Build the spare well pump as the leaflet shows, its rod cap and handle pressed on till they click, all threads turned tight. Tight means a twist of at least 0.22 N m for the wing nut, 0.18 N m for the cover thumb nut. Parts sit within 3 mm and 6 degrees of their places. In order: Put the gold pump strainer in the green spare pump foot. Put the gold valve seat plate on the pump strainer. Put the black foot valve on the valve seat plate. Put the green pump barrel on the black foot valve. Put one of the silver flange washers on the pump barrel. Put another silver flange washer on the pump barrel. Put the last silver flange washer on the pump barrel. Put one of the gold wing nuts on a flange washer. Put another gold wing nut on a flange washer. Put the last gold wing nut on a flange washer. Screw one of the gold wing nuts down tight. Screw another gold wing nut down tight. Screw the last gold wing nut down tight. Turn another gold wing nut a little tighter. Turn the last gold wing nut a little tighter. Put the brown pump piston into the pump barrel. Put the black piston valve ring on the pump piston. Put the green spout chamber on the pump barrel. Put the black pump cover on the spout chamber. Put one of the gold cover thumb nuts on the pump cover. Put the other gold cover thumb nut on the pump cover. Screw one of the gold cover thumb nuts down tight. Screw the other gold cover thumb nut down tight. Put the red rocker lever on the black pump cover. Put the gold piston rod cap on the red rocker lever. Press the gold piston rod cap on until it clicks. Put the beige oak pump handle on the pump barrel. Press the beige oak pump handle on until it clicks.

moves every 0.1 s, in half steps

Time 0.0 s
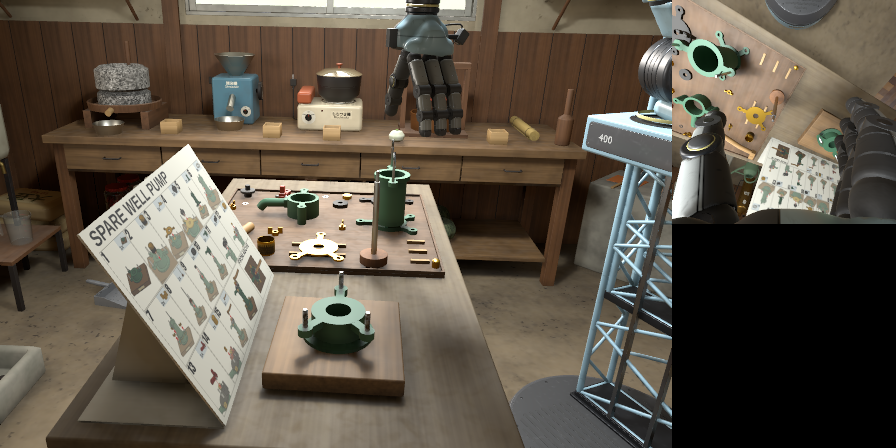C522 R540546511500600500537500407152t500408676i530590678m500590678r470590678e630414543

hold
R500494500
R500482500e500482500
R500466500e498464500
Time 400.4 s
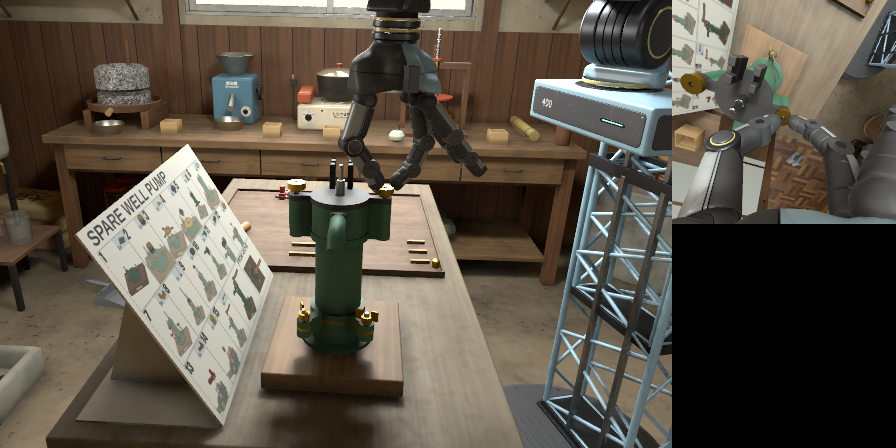C522 R520553435499600500598501522009t500484675i530625656m500516678r470623659e583407493

R502508500500590498500
R500510500502598498500
R502510500502598498500
R502510502500598500500t500498502e524504465
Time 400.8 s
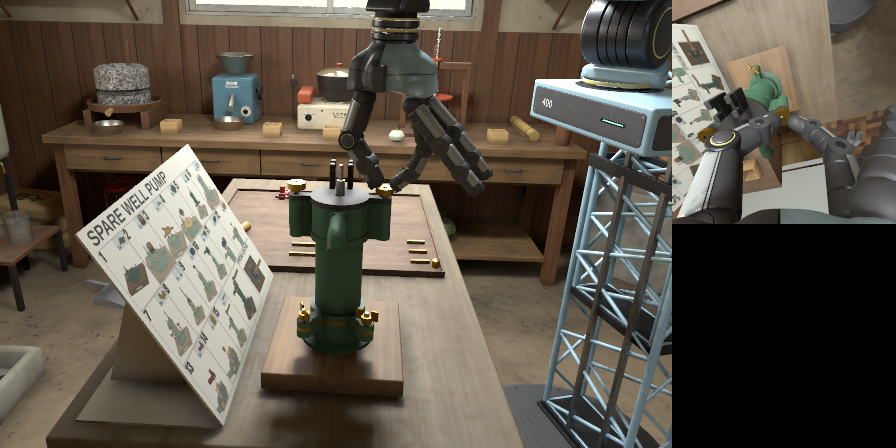C522 R520553434500600500589500454009t500483675i530625656m500515678r470623659e587407488

R502510502500598500500m500499501e526504463
R502510502500598498500e522508464
R502510502500598498500
R502510502500598498500
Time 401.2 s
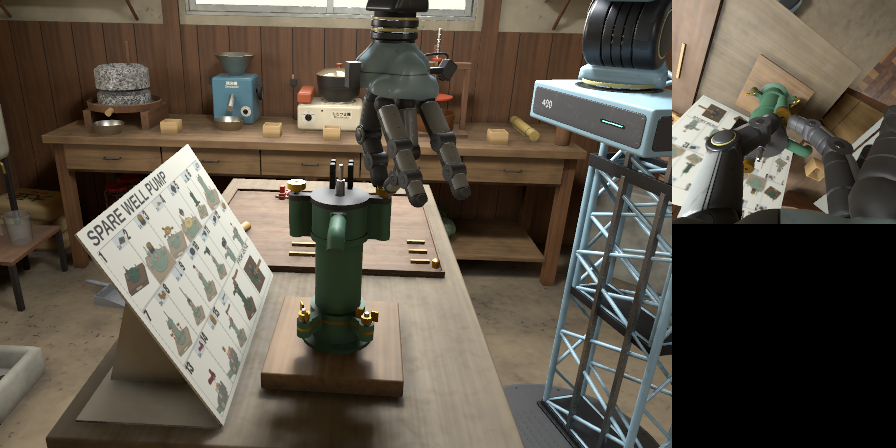C522 R520553434500600499534500406008t500484676i530625656m500515679r470623659e593408481

R502510502502598498500
R504510502502598500500t500497501
R504510502500598500500m500499499e524510463
R504510502500598500500e523512460
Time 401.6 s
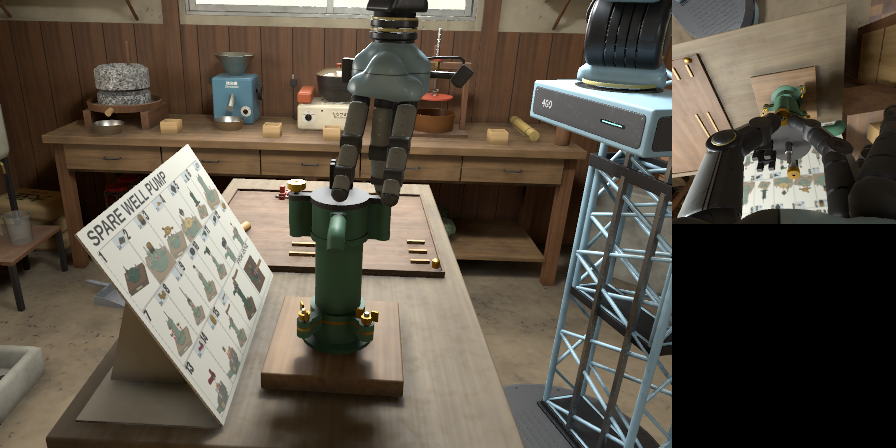C522 R519553434500600500462500407009t500484676i530625656m500516679r470623659e598409474

R504510500500598500500e523514460
R504510500500598500500e524514463
R504510500500598500500t500496501e524516463
R502508500500598500500e525518461
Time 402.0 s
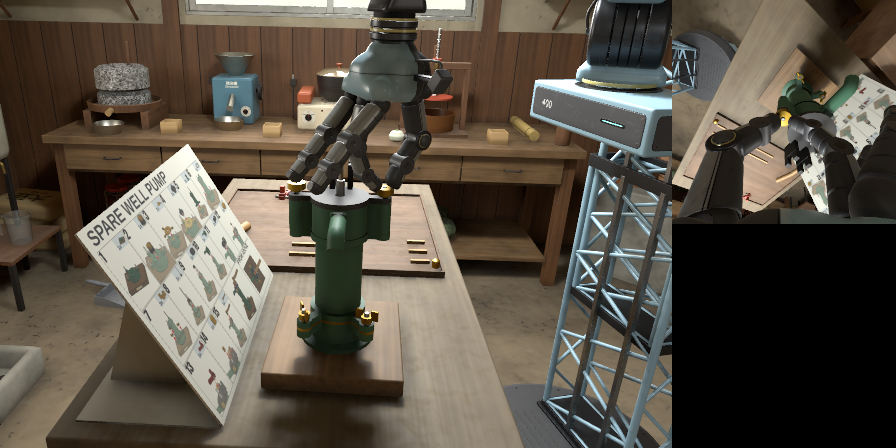C522 R519553435500600500410500457009t500484675i530625656m500516678r470623659e603412466

R502508500500598500500t500496502m500498500e525518461
R504508500500598500500t500496502e525520459
R504508500500598500500m500498500e527522459
R504508500500598500500e527524459
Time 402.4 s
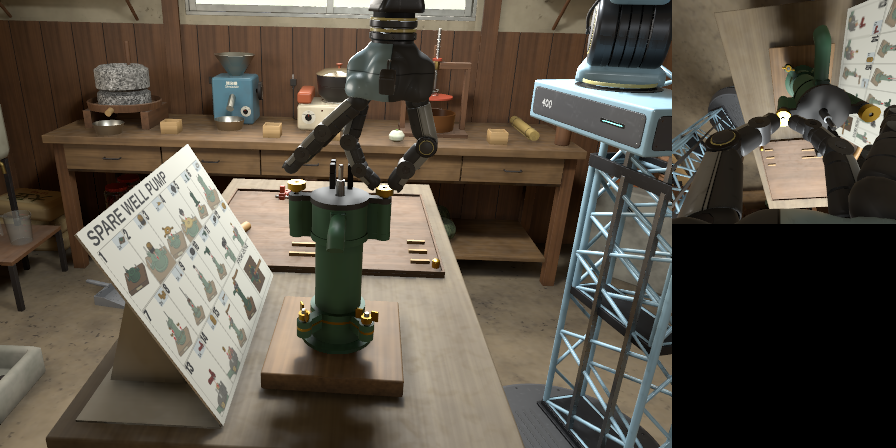C522 R519553435500600500404500529010t500483676i530625656m500516678r470623659e609415458

R504508500500598500500m500497499e527526457
R504508500500598500500
R504508500502596500500
R502508500502596500500
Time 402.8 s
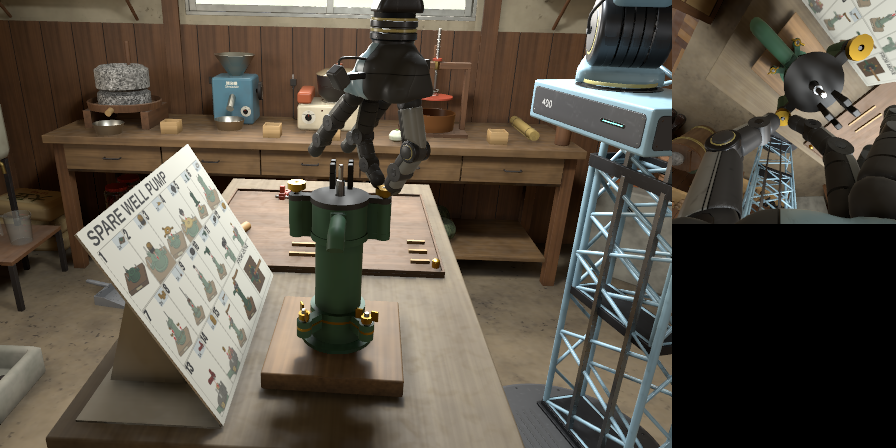C522 R520553435500600500448500585010t500482676i530625656m500515678r470623659e615421450

R504508498500594500500e527536457
R504508498500594500500e527540455
R502508498500594500500e525540457
R502508498500592500500e523540458
